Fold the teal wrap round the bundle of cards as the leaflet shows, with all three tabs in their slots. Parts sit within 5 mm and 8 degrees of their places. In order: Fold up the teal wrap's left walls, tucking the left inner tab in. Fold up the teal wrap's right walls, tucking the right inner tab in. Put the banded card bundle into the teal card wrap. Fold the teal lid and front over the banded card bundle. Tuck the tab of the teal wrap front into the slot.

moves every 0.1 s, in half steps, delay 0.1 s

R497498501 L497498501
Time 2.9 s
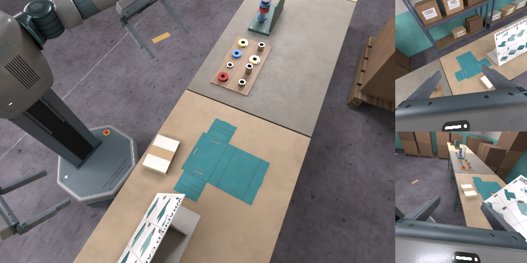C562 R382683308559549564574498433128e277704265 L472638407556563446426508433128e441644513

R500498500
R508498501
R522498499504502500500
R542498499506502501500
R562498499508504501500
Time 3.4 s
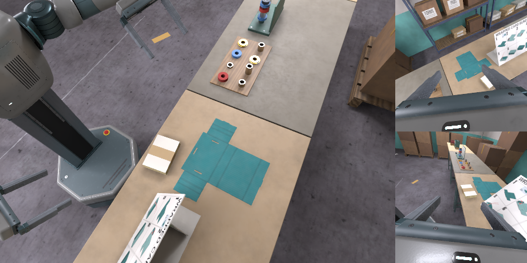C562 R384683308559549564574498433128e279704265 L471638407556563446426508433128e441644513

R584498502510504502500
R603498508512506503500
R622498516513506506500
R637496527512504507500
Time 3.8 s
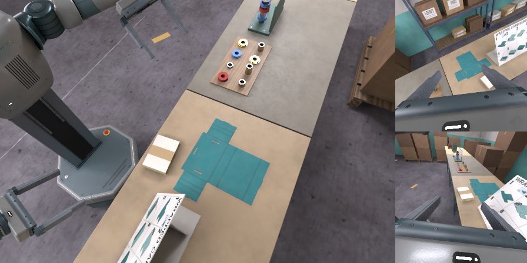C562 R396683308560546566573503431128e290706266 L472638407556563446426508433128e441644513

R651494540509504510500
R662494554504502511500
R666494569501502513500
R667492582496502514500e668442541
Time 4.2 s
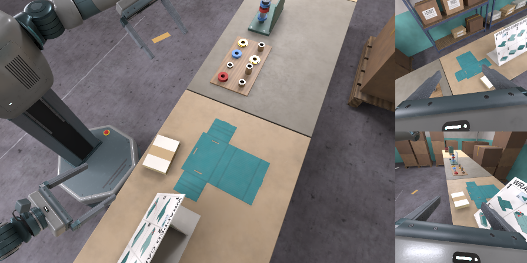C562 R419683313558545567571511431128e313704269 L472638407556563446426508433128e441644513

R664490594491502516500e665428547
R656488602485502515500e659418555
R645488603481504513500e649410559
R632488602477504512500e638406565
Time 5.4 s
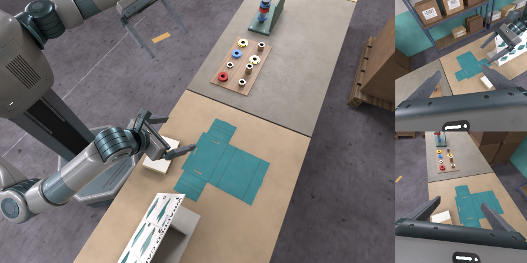C562 R478679352550573547566503425128e371668295 L472638408556563446426508433128e441643513

hold
hold
hold
hold
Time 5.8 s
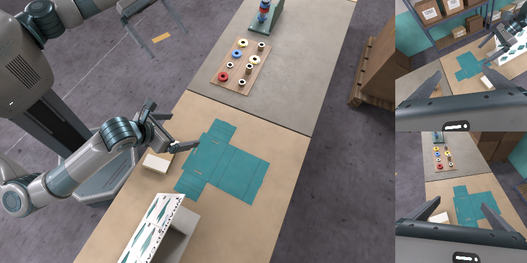C562 R480679354550574544566500425128e374664297 L472638408556563446426508433128e441643513

hold
R495496502
R493496501
hold
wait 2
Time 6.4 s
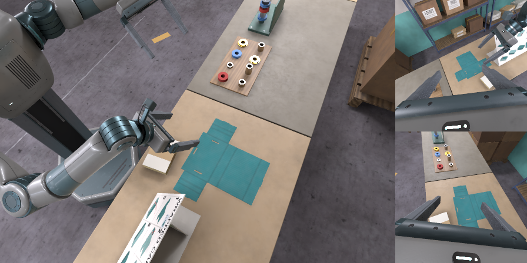C562 R480678354550574544566500425128e374664297 L472638408556563446426508433128e441643513

hold
B502505498
B507517492
B513531485
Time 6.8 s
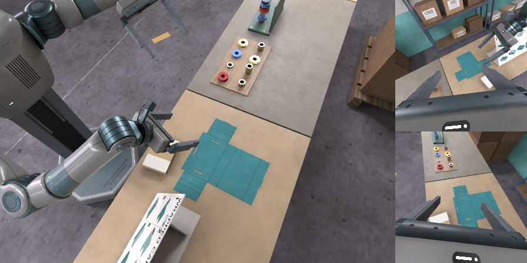C562 R480678353551574544565500424128e374665298 L472637407556563446426509434128e442644513

B518542480
B521549478
B521551477
B519547478
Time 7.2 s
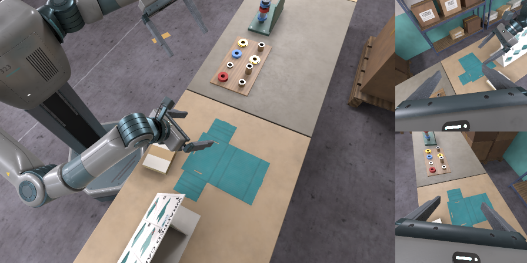C562 R497679355553575540560500420128e386665306 L493639409551563442421508439128e469644516

B516537482
R485492494 B511524488
B505510495
hold
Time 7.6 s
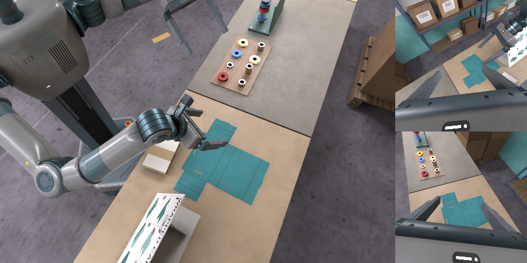C562 R505679354555575538557500418128e391665309 L503638409549563440419508442128e483643516

hold
hold
hold
hold
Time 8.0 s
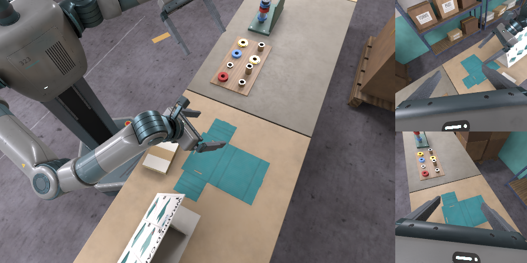C562 R503678353555574538557500418128e391665309 L501637408549563440419508442128e484643516

hold
hold
hold
hold
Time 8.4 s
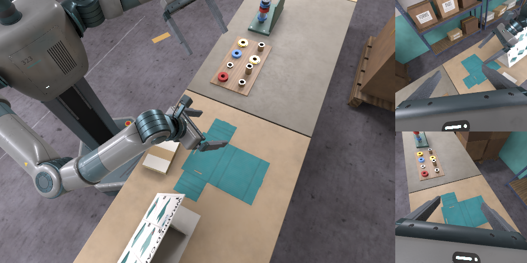C562 R504678354555574538557500418128e392665310 L502638408549563440419508442128e484643516

hold
hold
hold
hold
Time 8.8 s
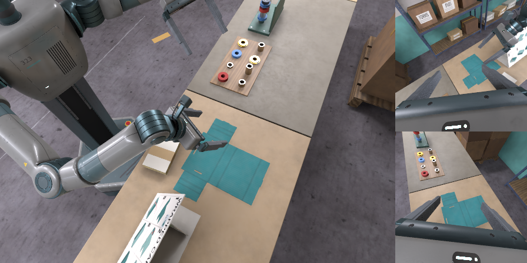C562 R504678354555574538557500418128e392665310 L502638408549563440419508442128e484643516

R496500500 L496500500
R496508500e503512503 L496508500e501514498
R496524500e503526503 L496524500e501528498
R496540498e503542503 L496540498e501544498
R498556499e503554503 L496556498e500556500
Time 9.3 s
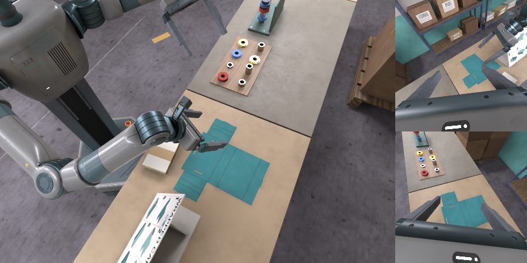C562 R504681354555574538557500418128e392666310 L502640409549563440419508442128e483645516

R498566499e501564503 L496566498e499564502
R496566500e501564503 L496566500e499566502
R496560500e501560503 L496560500e499562502
R496552500e503554503 L497552501e501558498
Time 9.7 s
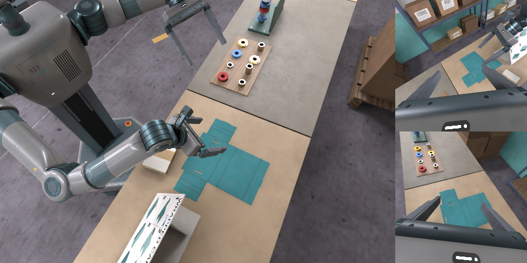C562 R504691354555574538557500418128e391676310 L502651408549563440419508442128e483654517

R496550500e503552503 L497548501e501554498
R496550498e503552503 L498548499e501554498
R498550499e503552503 L496548498e501554498
R498552499e503554503 L496552498e501556498
